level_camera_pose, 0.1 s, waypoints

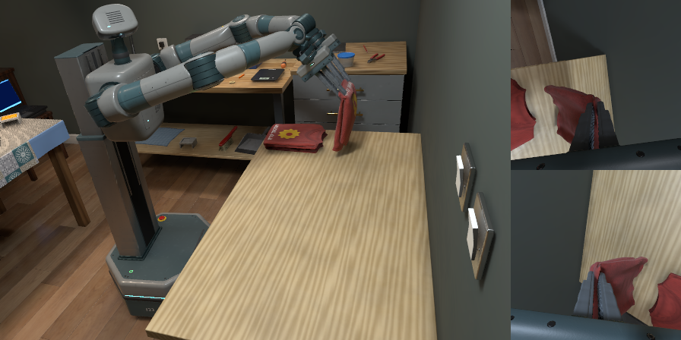R 254 512 1347, 62 78 -9, -75 63 23, 8. L 297 512 1484, 56 78 -29, 74 -62 -24, 8. Base. Camera 1572, -5 51 86, 99 10 0
R564628587562578491425563523008 L574628621556578471574438476008 B500500500

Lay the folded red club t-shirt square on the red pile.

R566632593563577491426563523005 L577632628556578471574437476006 B501500500
